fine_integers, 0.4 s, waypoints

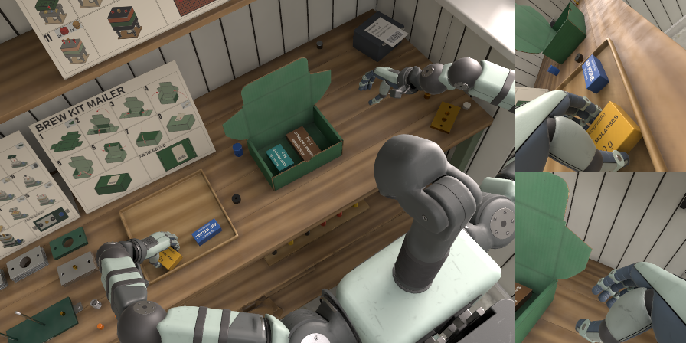R 518 -290 1029, 23 47 -85, 97 -20 15, 35, tips 12 16 104, 18 63 106, 4 63 105, -10 63 102. L 505 377 869, 1 0 -100, -28 96 0, 44, tips 14 -10 105, 18 -67 105, 3 -67 105, -11 -66 102. Base. Camera -81 284 2030, 49 -18 -85, -53 -84 -13
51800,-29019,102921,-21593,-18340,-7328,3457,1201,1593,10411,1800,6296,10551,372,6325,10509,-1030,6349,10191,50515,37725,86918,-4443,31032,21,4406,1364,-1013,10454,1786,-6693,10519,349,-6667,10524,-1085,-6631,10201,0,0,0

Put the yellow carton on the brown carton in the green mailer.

51814,-29022,102910,-21592,-18336,-7327,3452,1224,1639,10414,1795,6262,10548,375,6266,10503,-1025,6292,10190,50655,37496,92482,-4443,31027,19,3040,1154,-2066,10356,1803,-6186,10518,326,-6264,10524,-1088,-6524,10200,-2,3,2
